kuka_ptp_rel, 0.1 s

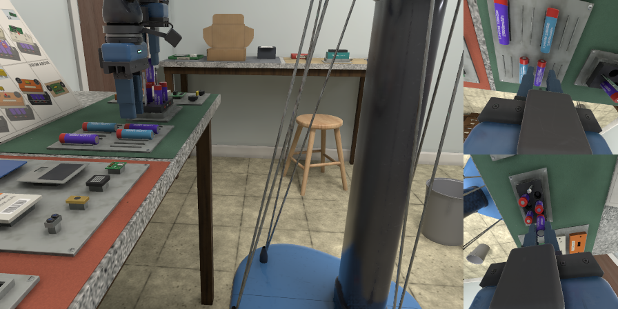R joints -29 9 89 0 -98 -62, 442 -18 926, 0 0 -100, 100 1 0, 17. L joints -7 -2 88 0 -86 7, 416 176 851, 0 0 -100, 0 -100 0, 28. Torso joints 832. Base. Camera 156 806 1001, 10 -93 -35, -99 -11 0

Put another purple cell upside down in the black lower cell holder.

R: PTP_REL {A1 -0.01, A2 0.05, A3 -1.53, A4 -0.01, A5 1.49, A6 0.01}
R: GRIP(12.4)
L: PTP_REL {A1 -0.01, A2 0.05, A3 -0.22, A4 0.01, A5 0.18, A6 0.01}
